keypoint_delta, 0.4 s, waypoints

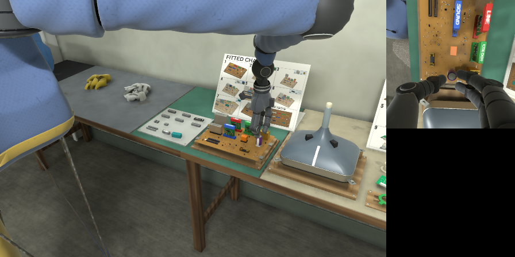R 221 657 1006, 1 100 1, 54 -2 84, 19, tips 0 -21 175, 15 21 177, -15 21 177. Base. Camera 1520, -3 53 85, 100 6 0

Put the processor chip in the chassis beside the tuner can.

R500498500494500491507500510t500490503i500508503m500508502
